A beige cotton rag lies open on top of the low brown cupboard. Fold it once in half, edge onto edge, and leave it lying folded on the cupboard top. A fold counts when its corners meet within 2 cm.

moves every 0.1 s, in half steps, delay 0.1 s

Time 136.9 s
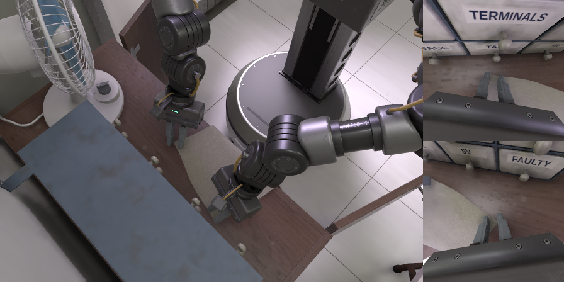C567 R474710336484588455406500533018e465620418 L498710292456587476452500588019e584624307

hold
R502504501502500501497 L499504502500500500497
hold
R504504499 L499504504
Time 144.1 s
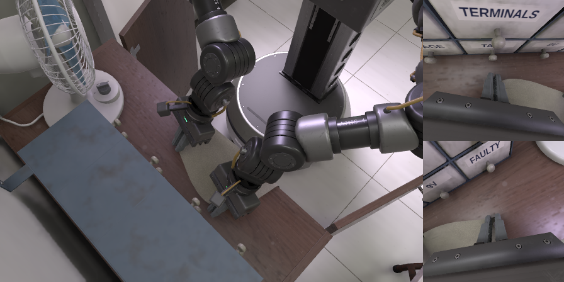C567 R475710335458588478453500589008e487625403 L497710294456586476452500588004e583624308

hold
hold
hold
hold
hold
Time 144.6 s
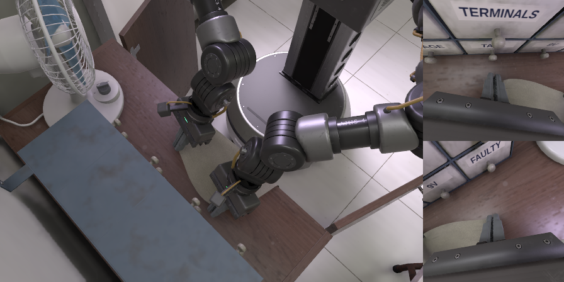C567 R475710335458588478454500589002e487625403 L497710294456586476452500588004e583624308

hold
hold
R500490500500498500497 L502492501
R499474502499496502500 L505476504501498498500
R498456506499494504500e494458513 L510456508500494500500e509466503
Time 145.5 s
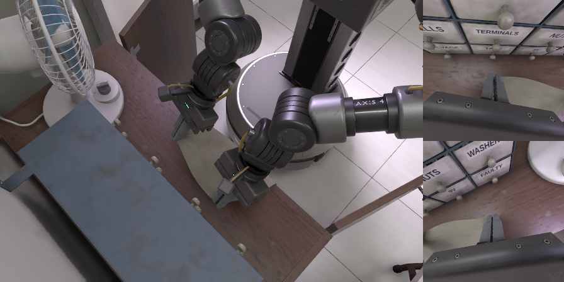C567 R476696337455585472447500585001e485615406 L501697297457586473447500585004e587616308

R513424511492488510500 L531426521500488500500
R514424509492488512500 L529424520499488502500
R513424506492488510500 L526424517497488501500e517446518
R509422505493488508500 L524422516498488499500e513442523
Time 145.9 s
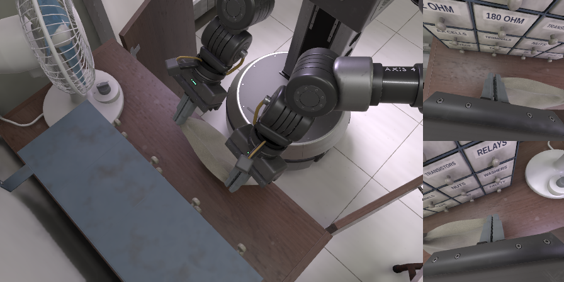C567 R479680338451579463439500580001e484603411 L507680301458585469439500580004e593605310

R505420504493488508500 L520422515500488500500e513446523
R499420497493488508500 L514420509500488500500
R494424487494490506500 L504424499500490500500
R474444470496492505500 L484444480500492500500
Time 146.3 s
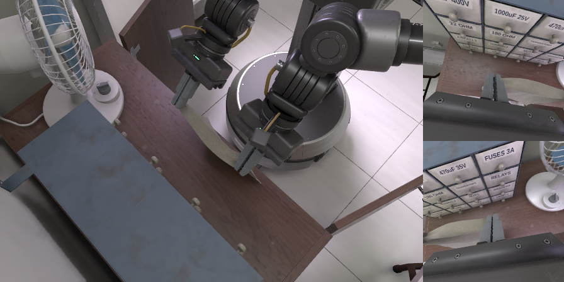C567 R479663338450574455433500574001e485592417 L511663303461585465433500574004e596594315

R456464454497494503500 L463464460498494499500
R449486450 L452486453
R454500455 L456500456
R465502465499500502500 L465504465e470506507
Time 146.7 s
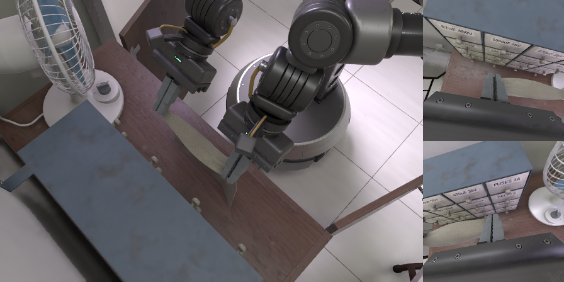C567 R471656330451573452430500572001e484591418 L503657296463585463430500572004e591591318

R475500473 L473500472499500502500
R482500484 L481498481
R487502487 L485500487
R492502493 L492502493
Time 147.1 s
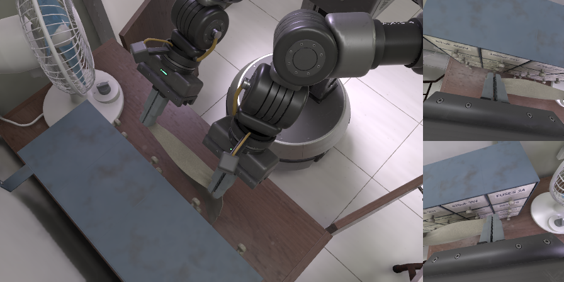C567 R465657324450572452430500572001e485594415 L498657290462585463430500572004e585593319

hold
hold
hold
hold
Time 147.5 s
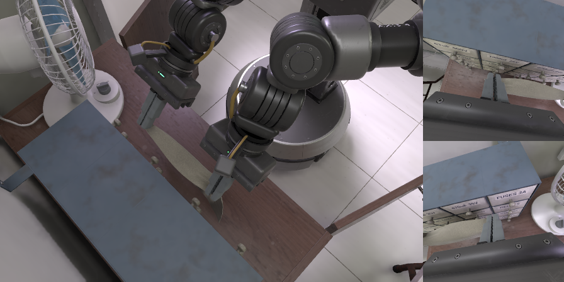C567 R465657324450572452430500572001e485595415 L497657289462585463430500572004e584593319

hold
hold
hold
hold
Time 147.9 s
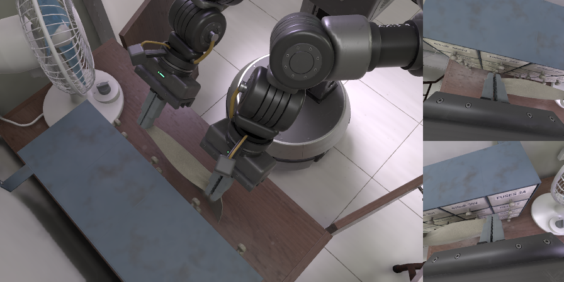C567 R465657324450572452430500572001e485595415 L497657289462585463430500572004e584593319

hold
hold
hold
hold
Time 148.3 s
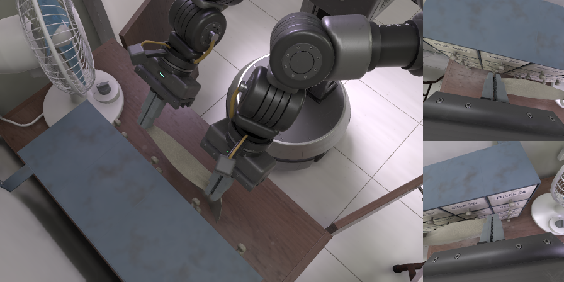C567 R465657324450572452430500572001e485595415 L497657289462585463430500572004e584593319

hold
hold
hold
hold
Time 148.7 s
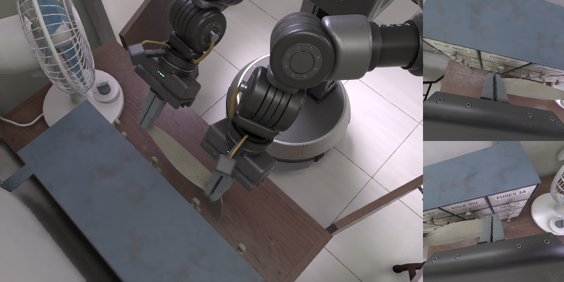C567 R465657324450572452430500572001e485595415 L497657289462585463430500572004e584593319

hold
hold
L502502501
R505512504e500500500 L504514506
R510528509e496502501 L510528509
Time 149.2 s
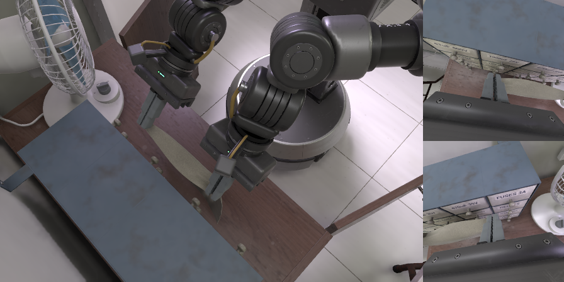C567 R465657324450572452430500572001e485595415 L497657289462585463430500572004e584593319

R522540522 L520538521501500498500
R534542532 L534540532503500497500
R544534544 L544534544506500496500
R548524547 L549526548506500496500
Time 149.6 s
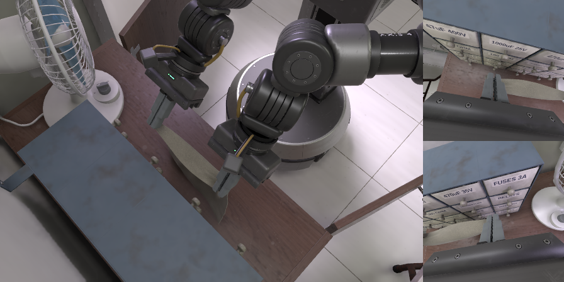C567 R469665328450572452430500572001e483596415 L502665294463586464430500572004e587596316

R548524547501500498500 L549526548507500492500e523496495
R546534545 L544534544510500489500e513498498
R537546540503500499500 L536548537516500484500
R532558532 L532558532519500481500
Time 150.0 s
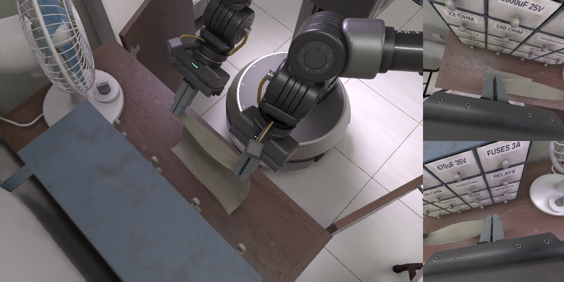C567 R479670338450572451430501572001e483595416 L512671304468589468430500572004e592596315

R524564523503500497500 L524566523520500479500
R519566519503500497500e504528482 L519568519520500479500
R514556515 L514558515518500483500
R513544513503500499500 L511544512515500486500
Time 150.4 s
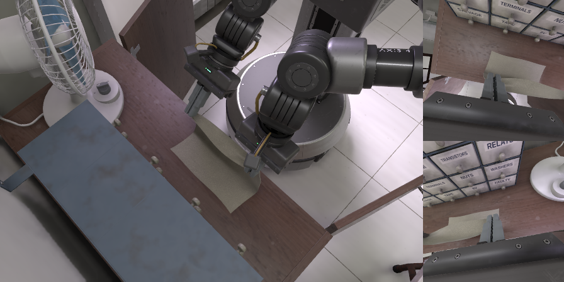C567 R485684343452574453430500572001e483600413 L518685309481596481430500572004e589602313

R506524506 L506524506
hold
hold
R501498503
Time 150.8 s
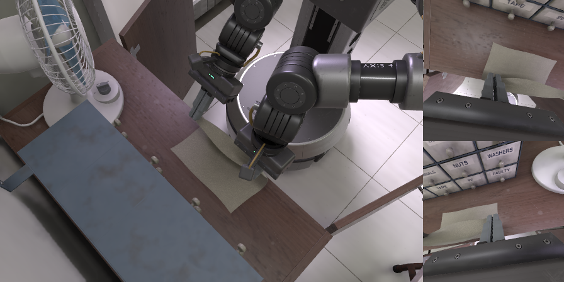C567 R486690345452574454430500572001e484604411 L519691310487598488430500572004e586605312

hold
R500500500 L500500500501500498500
hold
R494506494501500498500 L494506494497500503500
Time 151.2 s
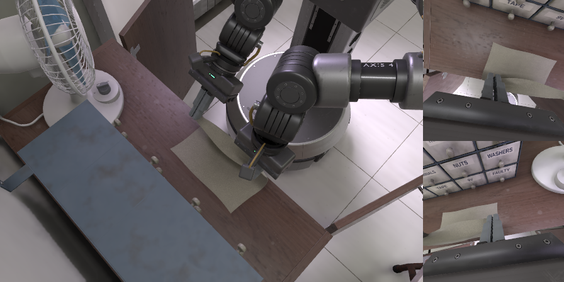C567 R487690345452574454430500572001e484604411 L519691311488598488430500572004e586605312

R484516486504500495500 L486514485493500508500
R474526477507502492500 L477522473490502511500e499512496
R470532471509502490500 L469530467487502513500
R468536470509502490500 L467534466485502514500
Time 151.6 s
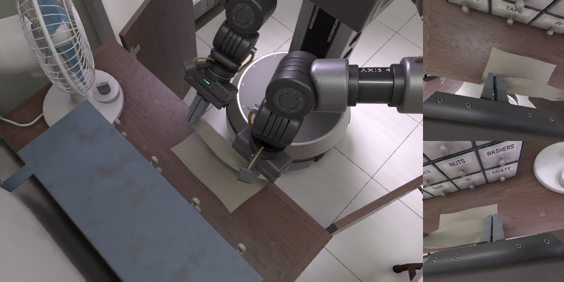C567 R484693342454577456431500572001e481607411 L516694308483597484431500572004e585607312

R470538471509502490500 L470536469484502516500
R473542474510502489500 L474538470486502516500
R477544475510500489500 L477540473486502516500
R480538479507500492500 L480538479487502515500e505548485
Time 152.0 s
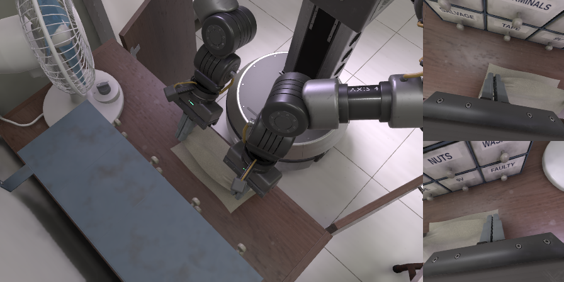C567 R477701336460584463432500573001e480615409 L510701301473593474432500573004e584614310

R484532484506500494500 L484532484488500511500e504548487
R489524490504500495500 L489522490493500508500e503530492
R494516494503500497500 L492514493496500507500
R497508497 L497508497497500503500
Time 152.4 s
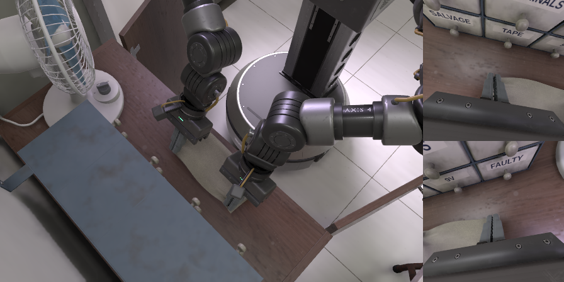C567 R473709332465588467432500573001e480622407 L506709297465588467432500573004e585622307

hold
L500500500
hold
R497500501501500498522 L500500500500500500520
R497500503 L503500499
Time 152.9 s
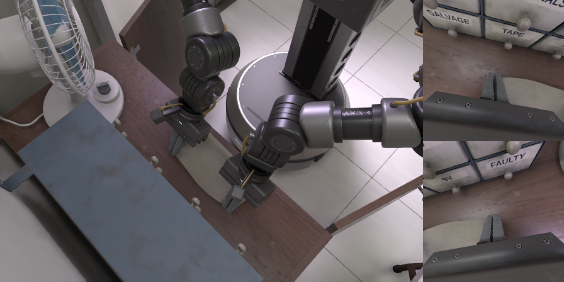C567 R473710332465588468432500573001e480623406 L505710296463587466432500573004e585623307

R494500506 L506500496
R496498507 L506498494
R496498507 L504498493
R497494503 L503494497
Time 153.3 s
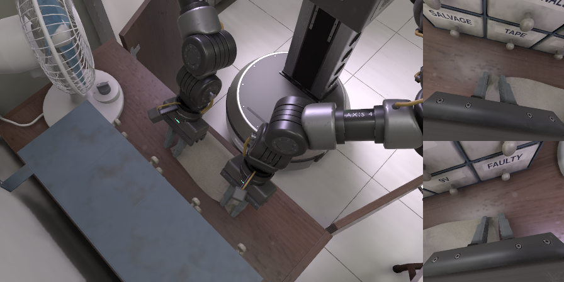C567 R472710333466588468432500573023e479622407 L506710295463587466432500573024e586623307

R497488501 L503488499
R500476500 L500474500
R501462503 L502462501
R506448506 L506448506
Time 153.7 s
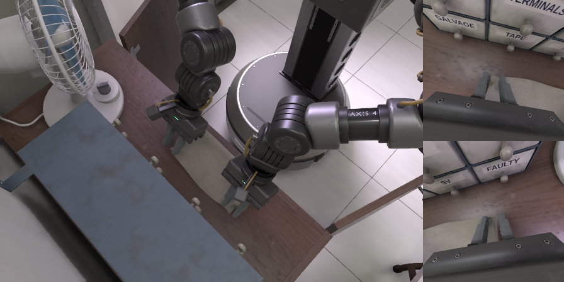C567 R472707333466588468432500573023e478621408 L507707295463587466432500573024e587622307

R511436512 L513436513
R523434520 L520434521e521452507
R530440529 L529440528e525452508
R530452529 L530452529
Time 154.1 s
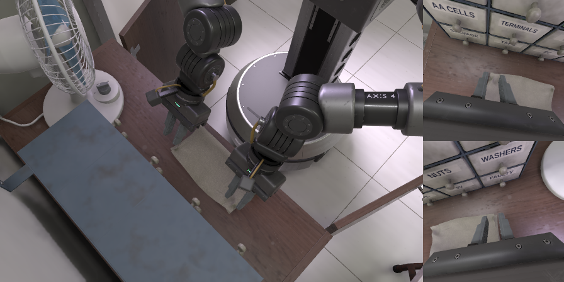C567 R474695335466588468432500573023e478612411 L509695297463587466432500573024e591614308

R526462523 L526464523
R518474516 L518474516
R513482513 L513480513
R508490509 L508490507
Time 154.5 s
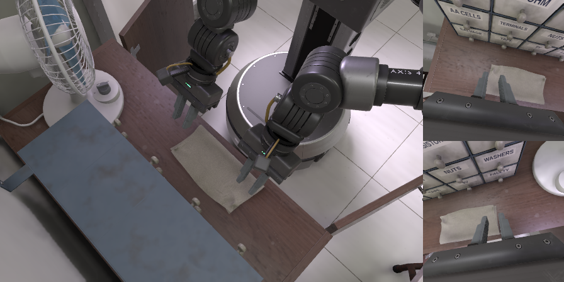C567 R480686341466588468432500573023e478604414 L515686302463587466432500573024e596608309

hold
L500500500
hold
hold
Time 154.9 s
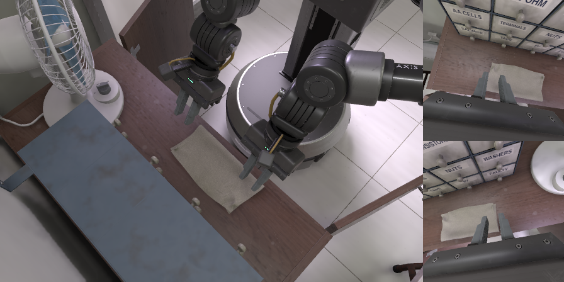C567 R481685342466588468432500573023e478603414 L516685303463587466432500573024e596607309

hold
hold
hold
hold
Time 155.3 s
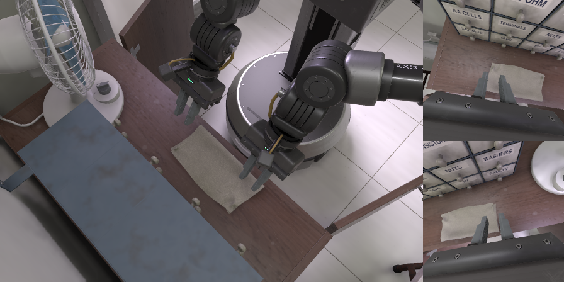C567 R481685342466588468432500573023e478603414 L516685303463587466432500573024e596607309

hold
hold
hold
hold
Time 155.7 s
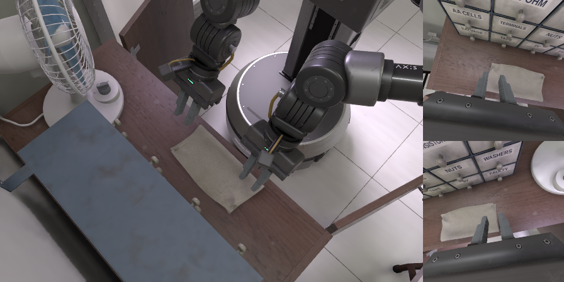C567 R481685342466589468432500573023e478603414 L516685303463587466432500573024e596607309

done
